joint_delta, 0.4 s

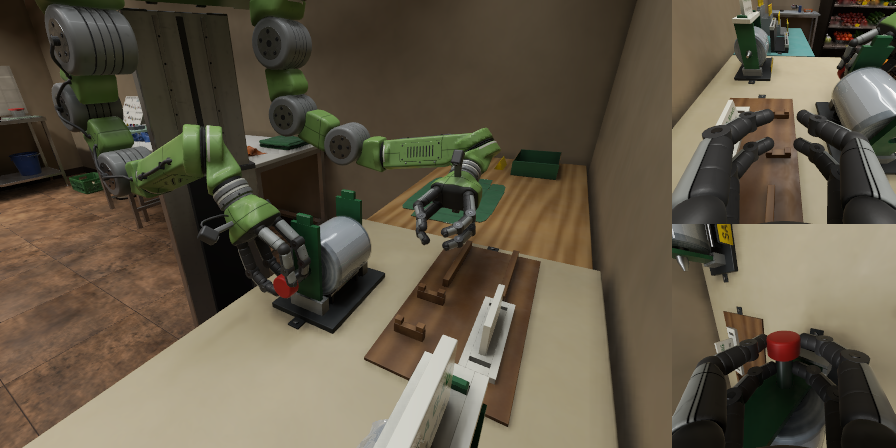R joints -19 -46 73 84 157 85 -28, 496 -45 97, 58 23 -78, -72 -30 -62, 30, tips 18 -23 146, 18 23 146, -18 15 146, -18 -15 146. L joints 28 5 49 43 109 -124 47, 585 208 131, 31 -85 -43, -94 -34 0, 24, tips 18 21 146, 18 -19 146, -18 -19 146, -18 20 146. Torso joints 735. Base. Camera 921 -238 400, -75 51 -41, 58 81 -4

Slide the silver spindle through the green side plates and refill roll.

R476485503506499474535485t500529486i500459478m500460473r500539475 L423754347381294613449505t500502500i500496501m500496501r500504501 T498 B500500500
